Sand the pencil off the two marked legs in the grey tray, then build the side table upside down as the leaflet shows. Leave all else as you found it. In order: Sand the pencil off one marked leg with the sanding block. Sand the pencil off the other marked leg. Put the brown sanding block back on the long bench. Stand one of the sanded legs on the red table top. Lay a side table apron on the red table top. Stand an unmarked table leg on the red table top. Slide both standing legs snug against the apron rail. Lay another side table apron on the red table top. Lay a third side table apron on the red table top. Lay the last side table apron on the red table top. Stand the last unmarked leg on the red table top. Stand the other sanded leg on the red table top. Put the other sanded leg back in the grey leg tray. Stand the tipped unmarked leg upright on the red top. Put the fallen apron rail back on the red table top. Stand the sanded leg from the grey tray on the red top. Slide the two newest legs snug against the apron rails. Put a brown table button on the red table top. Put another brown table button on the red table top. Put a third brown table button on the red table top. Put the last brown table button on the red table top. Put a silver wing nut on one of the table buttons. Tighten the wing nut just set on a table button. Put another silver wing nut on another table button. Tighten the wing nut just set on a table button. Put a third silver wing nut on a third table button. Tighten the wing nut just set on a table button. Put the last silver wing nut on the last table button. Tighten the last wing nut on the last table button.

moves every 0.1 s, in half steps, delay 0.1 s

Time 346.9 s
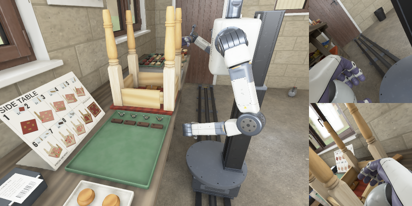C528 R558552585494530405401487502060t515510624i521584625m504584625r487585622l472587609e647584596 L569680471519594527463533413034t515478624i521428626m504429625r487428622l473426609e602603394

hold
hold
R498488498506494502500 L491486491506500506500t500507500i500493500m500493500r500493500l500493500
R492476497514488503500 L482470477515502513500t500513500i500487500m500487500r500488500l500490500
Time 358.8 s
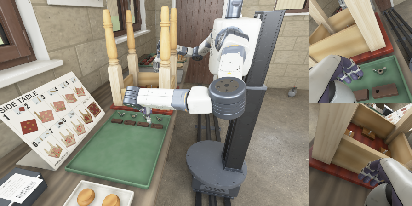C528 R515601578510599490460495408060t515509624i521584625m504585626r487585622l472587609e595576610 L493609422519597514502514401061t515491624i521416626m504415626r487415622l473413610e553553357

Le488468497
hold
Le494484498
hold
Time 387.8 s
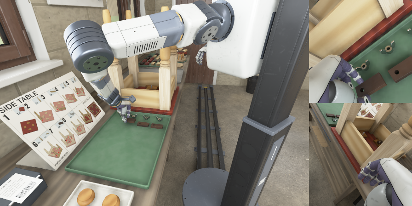C528 R593578546500599486407495464060t515509624i521584625m504585626r487585622l472587609e672553512 L462619436500600500474500404011t515471624i515435625m507456570r490460561l479460556e463515356

L500472500m500500497l500500498
Lm500500497r500499497l500500498
hold
Lm500500497r500499498l500499498
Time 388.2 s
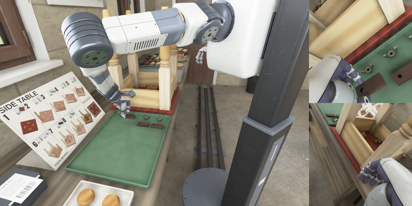C528 R593578545500599486407495464060t515509624i521584625m504585626r487585622l472587609e672553512 L462614436500600500474500404011t515471624i515435625m507456566r490460558l479460553e463512354

hold
L500488500500500497500
L500464503501504493500t500490497m500499499r500499499l500499499
L498450509500510484500
L501454514503516476500
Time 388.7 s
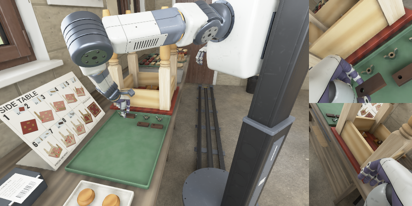C528 R593578545500599486407495464060t515509624i521584625m504585626r487585622l472587609e672553512 L462612436502600500473500404011t515471624i515435625m507456564r490459557l478459552e464510353

L503458527504518469500r499498499
L508458539505520464500
L512452553505520464500
L522446567502520464500e481536552
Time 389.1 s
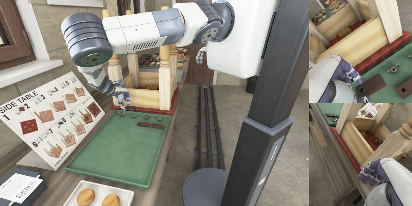C528 R593578545500599486407495464060t515509624i521584625m504585626r487585622l472587609e672553512 L463603440520598501463508407011t515471624i515435625m507455563r490457556l478459551e462512356

L529440579502520467500
L537436585504518471500
L541440587503516476500
L547440586503512481500
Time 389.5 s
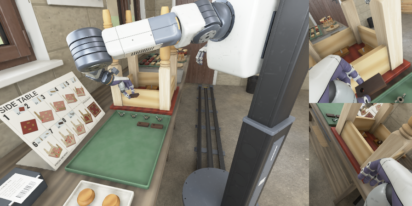C528 R593578545500599486407495464060t515509624i521584625m504585626r487585622l472587609e672553512 L469591455541591499454520413011t515471624i515435625m507455563r490457556l478459551e459520366

L554450581502506494500
L563462577502498507500
L560480563500490521500e493490520
L546500545501484530500
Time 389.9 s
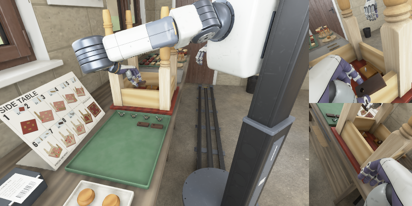C528 R593578546500599486407495464060t515509624i521584625m504585626r487585622l472587609e672553512 L479582470546589498451523416011t515471624i515435625m507455563r490457556l478459551e457524376

L531514535501482535500
L521520534500482537500
L517518544496480531500
L514516554493478523500
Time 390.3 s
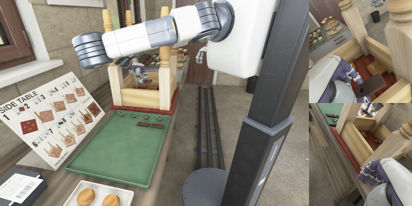C528 R593578545500599486407495464060t515509624i521584625m504585626r487585622l472587609e672553512 L486583478526597501456513411011t515471624i515435625m507455563r490457556l478459551e456521379

L514512566489474509500
L515508574484472497500
L521500585482470487500
L526492597481470486500e506506606
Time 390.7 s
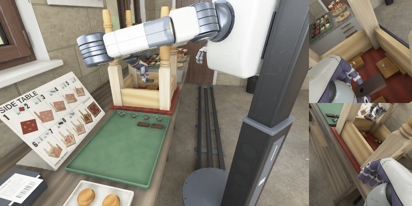C528 R593578545500599486407495464060t515509624i521584625m504585626r487585622l472587609e672553512 L488586490518598497471503404011t515471624i515435625m507455563r490457556l478459551e455523390

L530488606481468489500
L530486611483466496500
L524494606487464502500
L514504600491464511500
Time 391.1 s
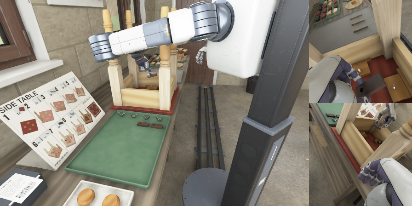C528 R593578546500599486407495464060t515509624i521584625m504585626r487585622l472587609e672553512 L494584510527596490491492401011t515471624i515435625m507455563r490457556l478459551e457524412

L503528579494466519500
L493552557502470525500
L490578533506474529500
L488598516511476530500e523540523
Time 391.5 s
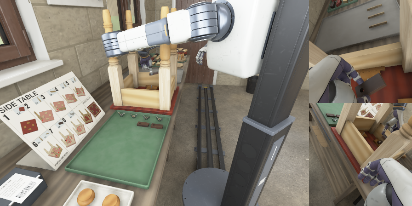C528 R593578546500599486407495464060t515509624i521584625m504585626r487585622l472587609e672553512 L495588526519598491514488402011t515471624i515435625m507455563r490457556l478459551e463525428

L492598503510482528500
L496580499510488522500
L498550496508494512500
L500524497
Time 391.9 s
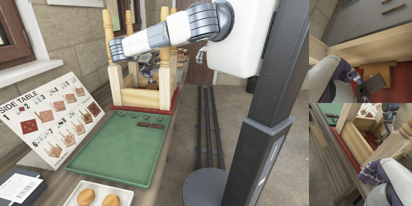C528 R593578546500599486407495464060t515509624i521584625m504585626r487585622l472587609e672553512 L492605529503600498528498404011t515471624i515435625m507455563r490457556l478459551e467533432

hold
hold
L500502500499500502500
hold
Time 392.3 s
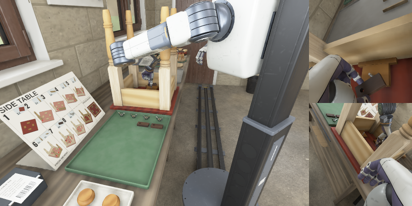C528 R593578545500599486407495464060t515509624i521584625m504585626r487585622l472587609e672553512 L492608529500600501529500404011t515471624i515435625m507455563r490457556l478459551e468535431

hold
L504500517
L509502535t502489497i502509498
L513504549
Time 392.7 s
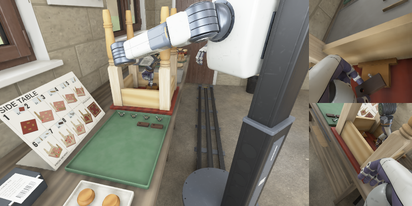C528 R593578545500599486407495464060t515509624i521584625m504585626r487585622l472587609e672553512 L493609530500600500529500404011t515471624i515435625m507455563r490457556l478459551e469535432

L513506549500498500500
L509508535
L504512517
L500514503
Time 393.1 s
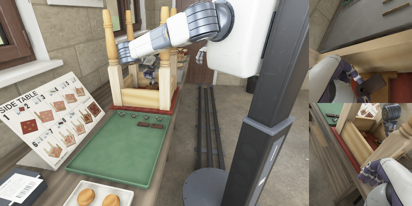C528 R593578546500599486407495464060t515509624i521584625m504585626r487585622l472587609e672553512 L495610538500600500530500405011t516471624i516435625m507455563r490457556l478459551e474536440

L497514500
hold
hold
hold
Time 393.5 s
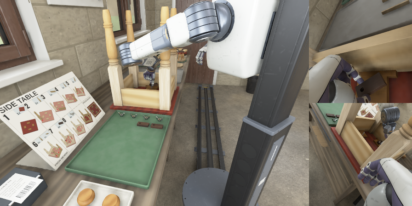C528 R593578545500599486407495464060t515509624i521584625m504585626r487585622l472587609e672553512 L495612538500600500530500405011t516471624i516435625m507455563r490457556l478459551e475538440

hold
L500508500
L500518500
L500524500e506504505
L500520500
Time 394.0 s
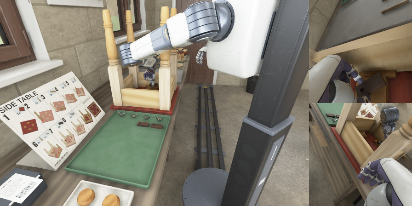C528 R593578545500599486407495464060t515509624i521584625m504585626r487585622l472587609e672553512 L495614538500600500530500405011t516471624i516435625m507455563r490457556l478459551e475539441

L500514500
L500510500t501493498i501508498
L500506500t500498499i500503499
Lt500501500i500499500
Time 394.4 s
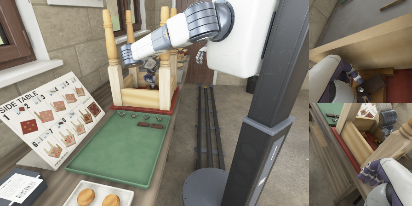C528 R593578546500599486407495464060t515509624i521584625m504585626r487585622l472587609e672553512 L495617539500600500530500405011t516471624i516434625m507455563r490457556l478459551e476539441

Lt500503500i500496500
hold
hold
Lt500502500m500501504r500501502l500501501
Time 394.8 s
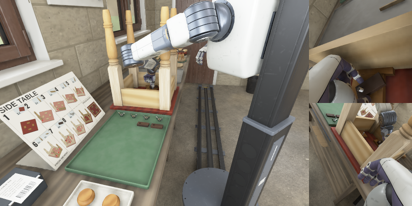C528 R593578546500599486407495464060t515509624i521584625m504585626r487585622l472587609e672553512 L495617539500600500530500405015t515474624i516431625m507455563r490457556l478459551e476539441

L500490500m500501507r500502506l501502505
L501480498500502500500t500502500m500502507r500501505l500501504
L515476495500506500500i499499500m500500506r500501503l501501503
L529482485500510500500m499500504r500502504l500500502
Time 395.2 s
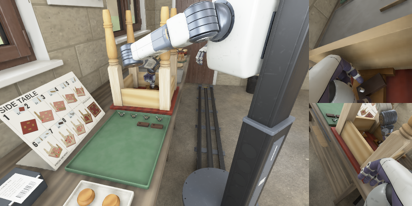C528 R593578546500599486407495464060t515509624i521584625m504585626r487585622l472587609e672553512 L495615538500600500529500404017t515475624i516431625m507457569r490459560l478460555e476539441

L529490473500518500500t500501501m499499503
L517496459500524500500l500500502
L508500454500526500500r500500502
L507504458500526500500m500500501l501500502
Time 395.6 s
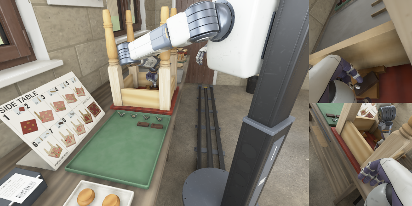C528 R593578546500599486407495464060t515509624i521584625m504585626r487585622l472587609e672553512 L500613534500600500519500402019t515477624i515429625m506457573r490461564l478460557e473537437

L505512473498518499500
L502518489r500499501
L501518498l500500501
L500514503
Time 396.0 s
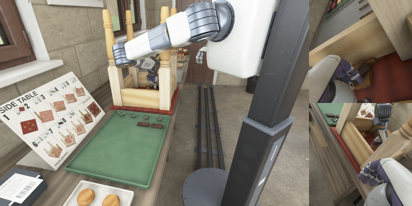C528 R593578545500599486407495464060t515509624i521584625m504585626r487585622l472587609e672553512 L500615528500600500507500400019t515477625i515429625m506457574r490460565l479460559e470537433

L501506508
L500502516
L504500520500498500500
L504500522500494500500
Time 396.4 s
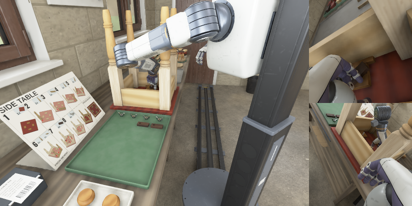C528 R593578545500599486407495464060t515509624i521584625m504585626r487585622l472587609e672553512 L500617529500600500507500400019t515477625i515429625m506457574r490460566l478460559e471538434

L504500522500490500500e514500520
L503500521502488501500
L500500518502490501500
L497500516500492500500
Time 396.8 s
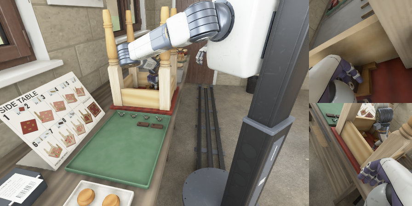C528 R593578546500599486407495464060t515509624i521584625m504585626r487585622l472587609e672553512 L501617534500600500512500401019t515477625i515429625m506457574r490460566l478460559e474538438

L496500510
L498500506500498500500
hold
hold
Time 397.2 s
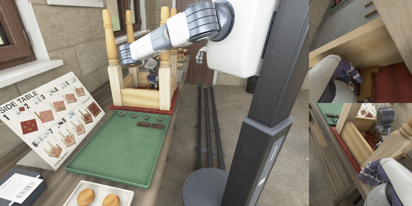C528 R593578546500599486407495464060t515509624i521584625m504585626r487585622l472587609e672553512 L501617536500600500516500401019t515477625i515429625m506457574r490460566l478460559e475539440

L500500500
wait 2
L502472494497500500500t500503500i500498500
L501444487491502498500
L489418480481506494500i500498500
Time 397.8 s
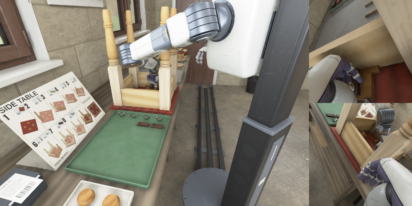C528 R593578546500599486407495464060t515509624i521584625m504585626r487585622l472587609e672553512 L501616536500600499516499401019t515477625i515429625m506457574r490460566l478460559e475538440

L475414470472510489500
L462408459472514486500e463430481
L454410446476516487500e459436464
L451416431484518488500e455448442
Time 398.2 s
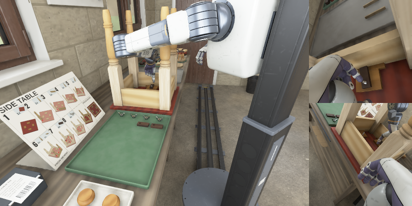C528 R593578546500599486407495464060t515509624i521584625m504585626r487585622l472587609e672553512 L497599530505599485510484402023t515480625i515427625m506457574r490460566l478460559e469527438

L455422418491520486500e454462422
L461434405499522489500e452472400
L469446396506522490500e455478381
L477460387515524492500e463486366
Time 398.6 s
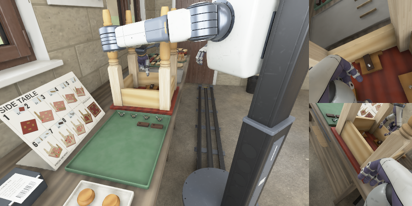C528 R593578546500599486407495464060t515509624i521584625m504585626r487585622l472587609e672553512 L489584515510597478496478403023t515480625i515427625m506457574r490460566l478460559e460519423

L481472382522526493500e473494354
L475486380528528495500e485496344
L464494386528526498500e498494350
L447502409518522500500e505488385
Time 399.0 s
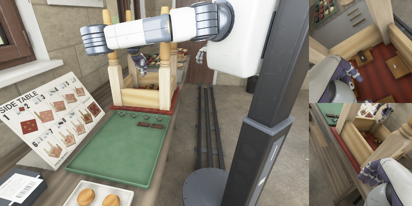C528 R593578546500599486407495464060t515509624i521584625m504585626r487585622l472587609e672553512 L484578493511599489479492403023t515480625i515427625m506457574r490460566l478460559e454517396

L437512426507518504500
L441526430502508507500
L458540421501498508500
L482552408501494508500
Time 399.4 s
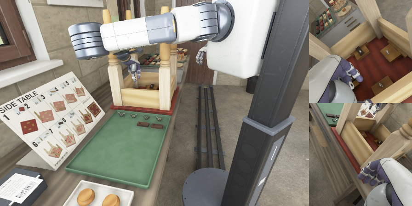C528 R593578546500599486407495464060t515509624i521584625m504585626r487585622l472587609e672553512 L474580477508600497468500405023t515480625i515427625m506457574r490460566l478460559e455515377

L503562402502494507500
L516570400500496506500
L520572404502496504500
L523574406
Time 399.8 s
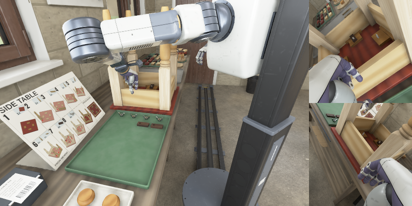C528 R593578545500599486407495464060t515509624i521584625m504585626r487585622l472587609e672553512 L473591459503600498471499404023t515480625i515427625m506457574r490460566l478460559e460512362

L526574409502498501500
L528574410500498503500
L527572415502498504500
L522558432
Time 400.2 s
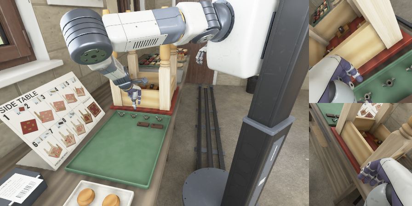C528 R593578545500599486407495464060t515509624i521584625m504585626r487585622l472587609e672553512 L477605441501600499473499404023t515480625i515427625m506457574r490460566l478460559e464509353

L517542451502498501500
L507522474
hold
hold
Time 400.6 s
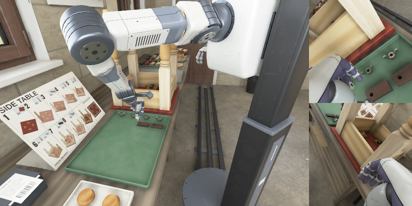C528 R593578545500599486407495464060t515509624i521584625m504585626r487585622l472587609e672553512 L481614431500600500474500403023t515480625i515427625m506457574r490460566l478460559e465508350

hold
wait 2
L500500503
hold
hold
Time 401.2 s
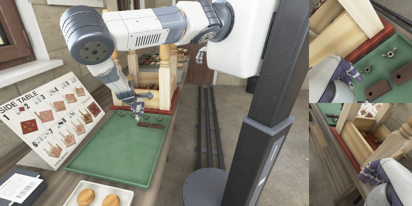C528 R593578545500599486407495464060t515509624i521584625m504585626r487585622l472587609e672553512 L481614431500600500474500403023t515480625i515427625m506457574r490460566l478460559e465508351

hold
L497516500
L496534499
L497544500
L498542499
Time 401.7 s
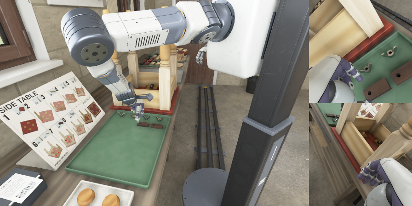C528 R593578545500599486407495464060t515509624i521584625m504585626r487585622l472587609e672553512 L480617431500600500474500403023t515480625i515427625m506457574r490460566l478460559e464510352

L500532500
L501522498
L500510500
hold
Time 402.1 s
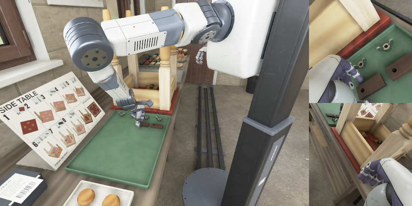C528 R593578546500599486407495464060t515509624i521584625m504585626r487585622l472587609e672553512 L480624431500600500474500403023t515480625i515427625m506457574r490460566l478460559e463514355

hold
Lt500493500i500506500
Lt500497500i500503500
Lt500492499i500506499m500500499r500500499l501500499
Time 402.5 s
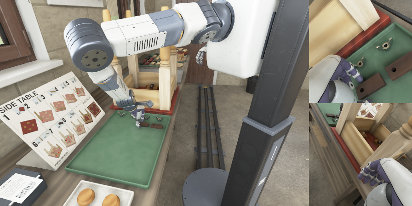C528 R593578546500599486407495464060t515509624i521584625m504585626r487585622l472587609e672553512 L480624431500600500474500403022t515479625i515428625m506457574r490460566l478460559e463514356

Lt500495500i500505500m500500501r501500500l501501500
Lr500500501
Lt500497500m500500501r500500501
Lt500498499i500502499
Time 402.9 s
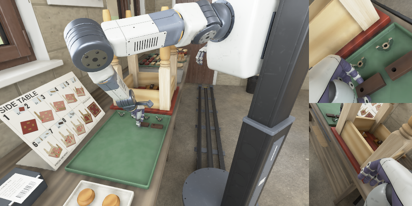C528 R593578545500599486407495464060t515509624i521584625m504585626r487585622l472587609e672553512 L480624431500600500474500403012t515472625i515433626m506457574r491460566l479461559e463514356

Lt500494498i500506498m500500498r500500498l500499499
Lt500490497i501510497m500500497r500500497l500500497
Lt501490497m500500497l501500497
L500498500t501489497i502510497m500500497r500500497l501500497
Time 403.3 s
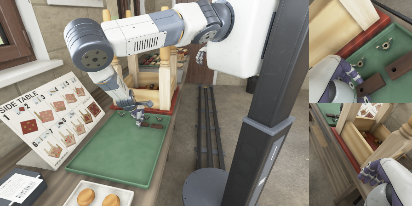C528 R593578545500599486407495464060t515509624i521584625m504585626r487585622l472587609e672553512 L480624431500600500474500403011t515471624i515434625m506457573r490460565l479461558e463514356

L500478500m500500497r500500497
L500456500t501490498m500500497r500500497l500500498
L500448500i501510498m500500497r500500497l500500498
L500454500
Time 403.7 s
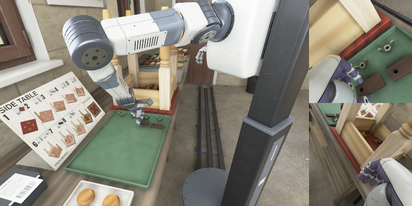C528 R593578546500599486407495464060t515509624i521584625m504585626r487585622l472587609e672553512 L480621431500600500474500403010t515471624i516434625m506457569r490460561l479461555e463512354

L500472500m500500497r500499497l500499498
hold
Lm500500497l500499498
Lr499499498
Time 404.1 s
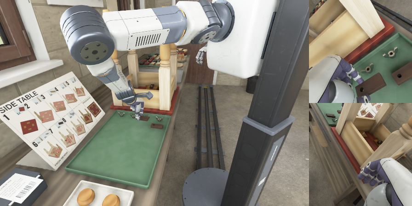C528 R593578545500599486407495464060t515509624i521584625m504585626r487585622l472587609e672553512 L480614431500600500474500403010t515470624i515434625m506457566r490460558l479460553e465508351

hold
Lm500499498l500499499
hold
Lr500498499
hold
L501500498
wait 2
